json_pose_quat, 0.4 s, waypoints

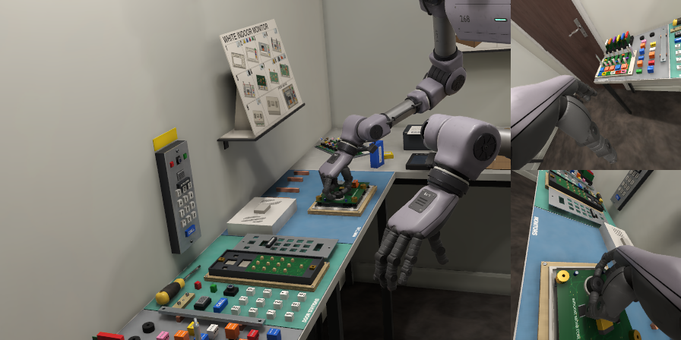R 312 -374 33, 0 0 -100, 99 13 0, 14, tips 15 26 108, 23 65 110, 5 45 63, -12 43 56, -28 40 51. L 593 425 223, 0 0 -100, -100 0 0, 96, tips 15 12 123, 26 -105 124, 5 -106 125, -16 -106 122, -40 -102 103. Base. Camera 1113 1197 706, -31 -90 -30, -93 36 -11
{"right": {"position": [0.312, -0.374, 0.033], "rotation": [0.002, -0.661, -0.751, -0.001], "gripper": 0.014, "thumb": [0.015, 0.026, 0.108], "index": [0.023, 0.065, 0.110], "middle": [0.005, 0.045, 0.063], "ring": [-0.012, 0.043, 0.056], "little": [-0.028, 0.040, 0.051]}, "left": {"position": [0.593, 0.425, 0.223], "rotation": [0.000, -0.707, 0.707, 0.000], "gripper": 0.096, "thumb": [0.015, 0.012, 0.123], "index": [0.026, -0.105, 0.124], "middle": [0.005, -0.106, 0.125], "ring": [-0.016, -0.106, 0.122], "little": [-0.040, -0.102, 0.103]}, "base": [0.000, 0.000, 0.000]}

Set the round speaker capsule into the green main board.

{"right": {"position": [0.311, -0.375, 0.030], "rotation": [0.002, -0.660, -0.751, 0.000], "gripper": 0.000, "thumb": [0.017, 0.037, 0.104], "index": [0.022, 0.053, 0.104], "little": [-0.027, 0.040, 0.051]}}
